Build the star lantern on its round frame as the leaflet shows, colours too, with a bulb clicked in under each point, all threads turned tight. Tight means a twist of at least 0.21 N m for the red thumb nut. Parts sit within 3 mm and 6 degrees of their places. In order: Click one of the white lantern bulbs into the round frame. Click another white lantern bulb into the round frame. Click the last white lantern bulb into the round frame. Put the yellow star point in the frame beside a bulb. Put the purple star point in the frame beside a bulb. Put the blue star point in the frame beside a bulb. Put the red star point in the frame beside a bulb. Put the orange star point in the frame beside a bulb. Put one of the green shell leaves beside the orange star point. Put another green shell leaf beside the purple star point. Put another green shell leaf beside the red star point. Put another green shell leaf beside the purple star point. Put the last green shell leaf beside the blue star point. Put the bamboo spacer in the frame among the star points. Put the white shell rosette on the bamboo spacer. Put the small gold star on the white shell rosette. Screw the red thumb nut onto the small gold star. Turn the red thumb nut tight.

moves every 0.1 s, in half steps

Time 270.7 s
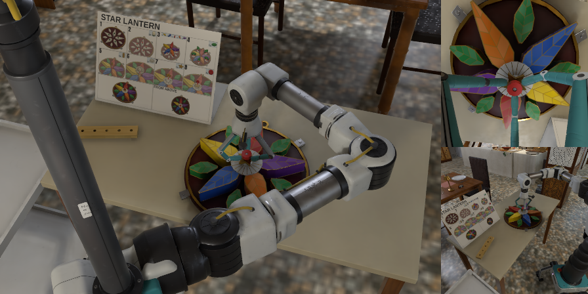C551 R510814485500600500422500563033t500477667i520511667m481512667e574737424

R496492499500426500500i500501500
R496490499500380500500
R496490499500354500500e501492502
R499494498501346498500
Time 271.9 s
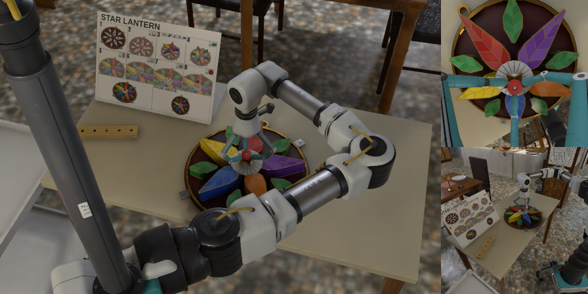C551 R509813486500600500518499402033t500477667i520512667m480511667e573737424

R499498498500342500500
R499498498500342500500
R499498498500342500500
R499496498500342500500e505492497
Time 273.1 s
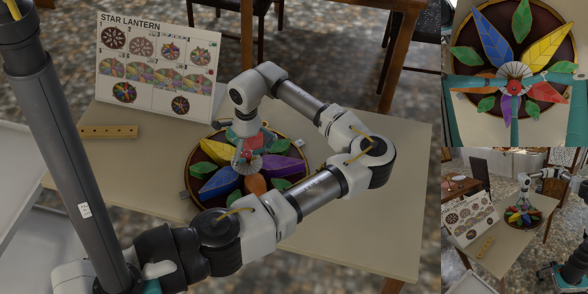C551 R509813486500600500538500593033t500477667i520512667m480511667e573736424

R499498498498342499500
R499496498500370500500t500504500i496497500m504498500
R499496498500416500500t500499500i496497500m499500500
Rt500501499i499499499m501499499
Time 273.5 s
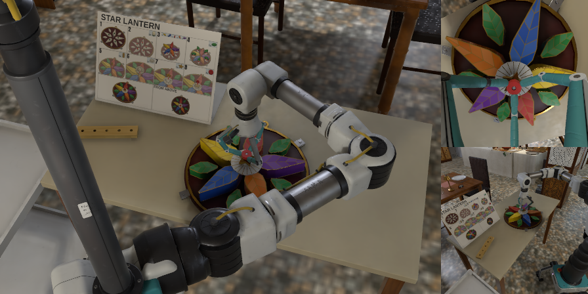C551 R509812486500600500461500592027t500479668i516510668m483510667e573737424

Rt500504498i497497498m505498498
Rm505498498
hold
R499498498500508500500m502498499
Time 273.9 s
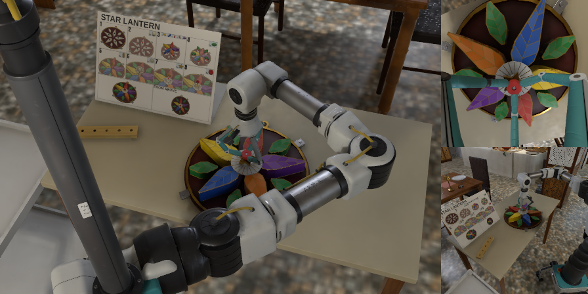C551 R509813486500600500458500591025t500480667i516510667m484509667e573737424

R499498498500550500500
R499498498502598501500
R499496498502636501500i496498498m503497499
R499496498502652501500e502494499
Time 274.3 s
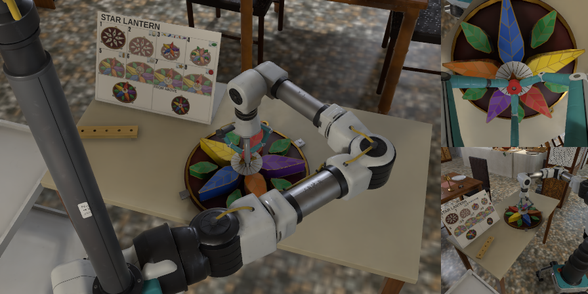C551 R509813486500600500510500599025t500481667i516509667m484510667e573737424

R499496498500656500500t500504498
R499498498500658500500i495497497m503496498
R497498497500658500500t500505498m504496498
R497498497502658501500
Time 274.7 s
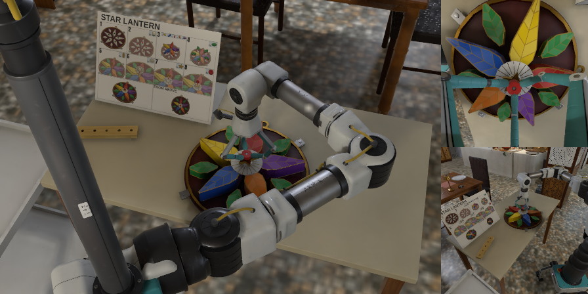C551 R510813486500600500584500554024t500481667i516510667m484510667e573736424

R497496497502656501500t500504498
R497496497502656501500
R497496497500658500500
R496496499500658500500
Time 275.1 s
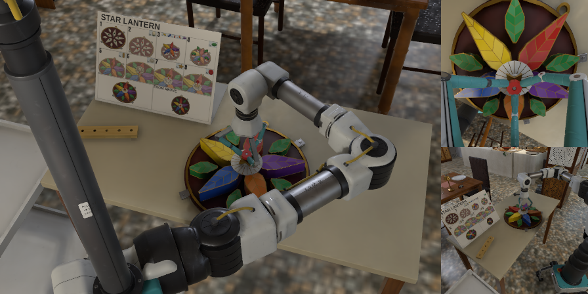C551 R510813486500600500595500469024t500481667i516510667m484510667e574737424

R496498499500658500500
R496498499501658498500
R496496499501658498500m503494497e502496501
R496496499501658498500
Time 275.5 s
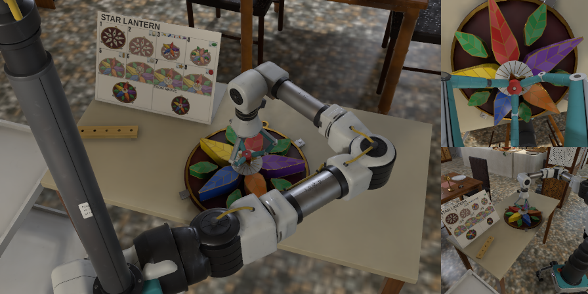C551 R510813485500600500535500406024t500481667i516510667m485510667e573737424

R496496499502656501500
R498496499502656501500
R498496499500658500500
R498496499500658500500
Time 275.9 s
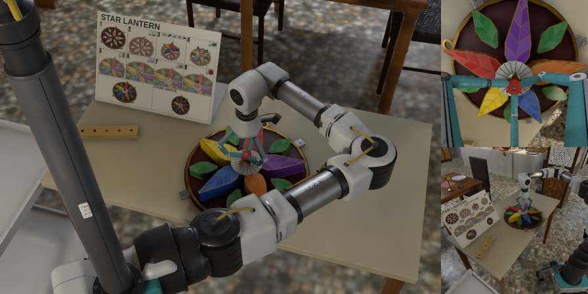C551 R509813485500600500449500414024t500481667i516510667m484509667e574736423

R498496499500658500500
R498496499500658500500
R498496499500658500500
R498498499500658500500t500503499i496498498m502497499e499496504
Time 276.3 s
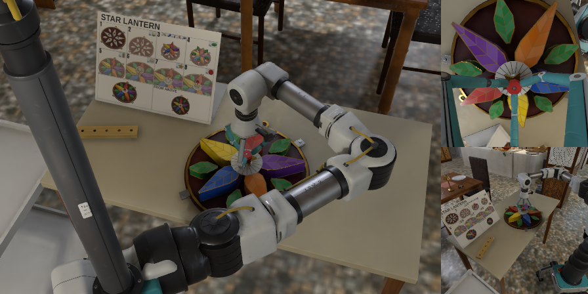C551 R509813485500600500401500486024t500481667i516509667m484509666e574737424

R498498499500658500500t500501500i498499500m501499500
R498496499500650500500t500499500i500501500m499500500
R499498498500608500500i501501500m499501500
R499498498t500499500i502501500m498501500
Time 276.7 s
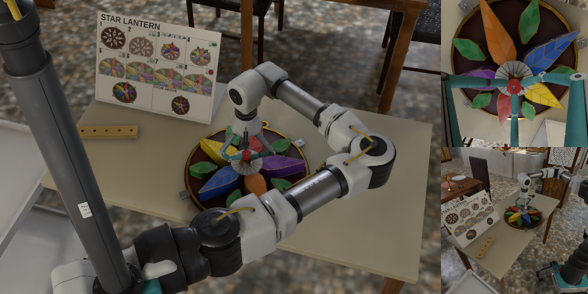C551 R509813486500600500419500558027t500479667i517510667m483510667e573736424

R499498498500522500500t500498500i503501500m498501500
hold
hold
Rm498501500
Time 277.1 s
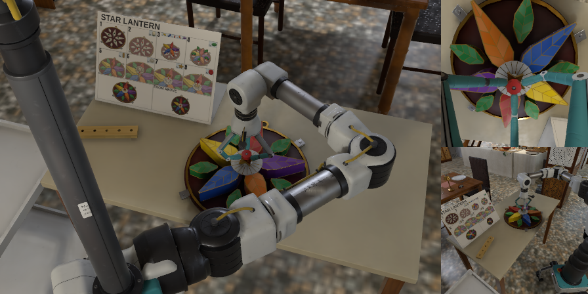C551 R509813486500600500422500562032t500477667i520511667m482511667e573736424

R499496496500472500500
R499496496500426500500
R499496498500380500500t500499500
R499498498500354500500
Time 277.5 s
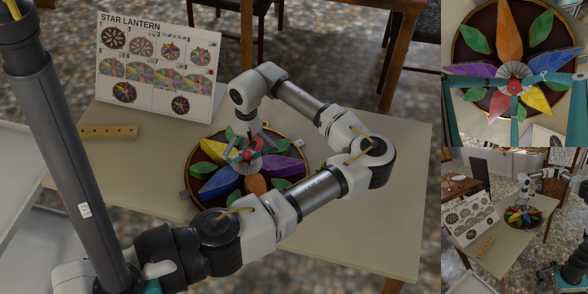C551 R509813486500600500406500534033t500477667i520511667m480512667e573736424

R499498498500346500500
R499498498500344500500
R499496498501342498500
R499496498501342498500
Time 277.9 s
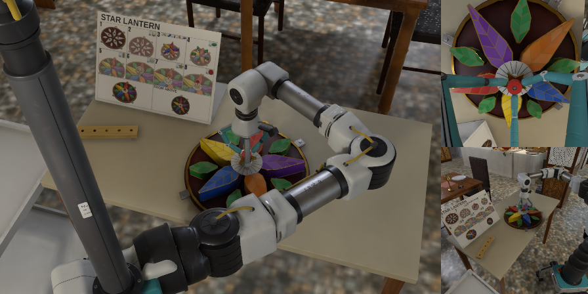C551 R509813486500600500420500440034t500476667i520511667m480512667e573737424

R499496498501342498500e502494501
R499498498500342500500
R499498498500342500500
R499498498500342500500
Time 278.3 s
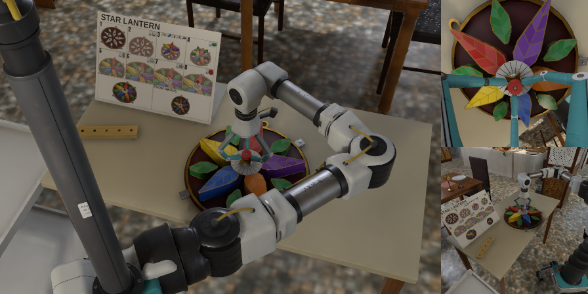C551 R509813486500600500497500400034t500476667i520511667m480512667e573736424

R499498498500342500500
R499496498500342500500
R499496498500342500500
R499496498500344500500
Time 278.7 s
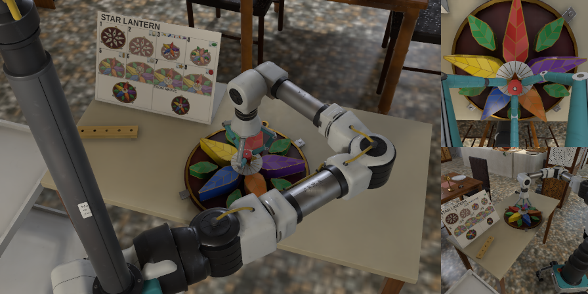C551 R509813486500600500576500435034t500476667i520511667m480512667e573737424

R499498498500344500500
R499498498500342500500
R499498498500342500500
R499496498500342500500
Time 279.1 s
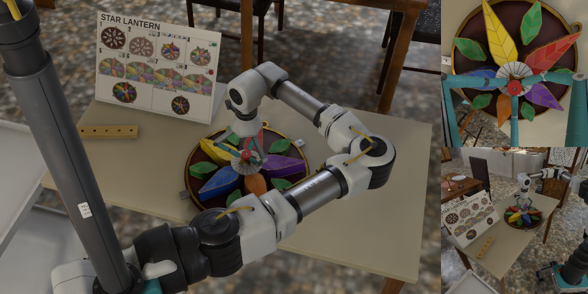C551 R509813486500600500600500507034t500476667i520511667m480512667e573737424

R499496498500342500500e502496499
R499498498500342500500
R499498498500342500500
R499498498500342500500
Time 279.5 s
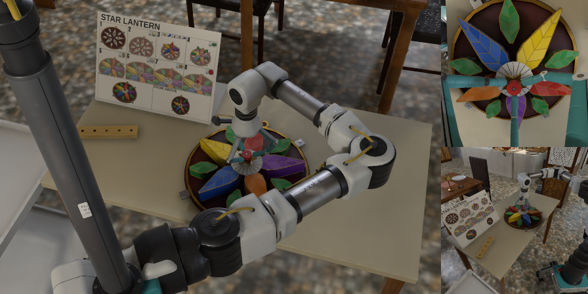C551 R509813486500600500547500588034t500476667i520511667m480512667e573736424

R499496498500342500500t500505500i496498500m504498500
R499496498500342500500
R499496498500370500500t500505500i496498500m504498500
R499498498500418500500t500499500i496498500m500500501
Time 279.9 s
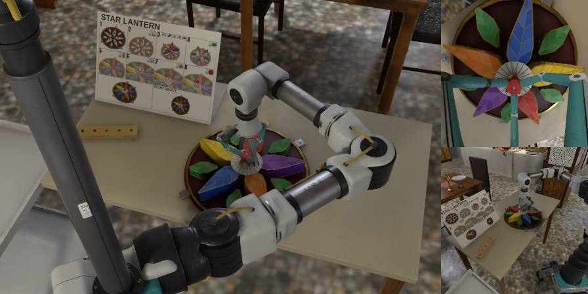C551 R509813486500600500467500594026t500480668i516510667m483510667e573737424

R499498498500462500500t500501499i499499499m501499499
Rt500504498i497497498m504498498
Ri499497498m503498498
Ri498497499
